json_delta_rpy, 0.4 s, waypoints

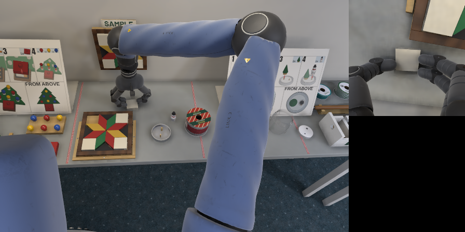R 718 126 14, 0 0 -100, -41 91 0, 42, tips 0 -32 159, 15 31 161, -15 34 161. Base. Camera 78 -155 859, 59 8 -80, 23 -97 7

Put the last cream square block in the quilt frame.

{"arm": {"position": {"x": 0.1, "y": -0.1, "z": -0.2}, "grip": 0.17, "thumb": {"thumb_x": 0.0, "thumb_y": 6.3, "thumb_z": -3.1}, "index": {"index_x": 0.0, "index_y": -3.2, "index_z": -1.7}, "middle": {"middle_x": 0.0, "middle_y": -6.1, "middle_z": -1.8}}}
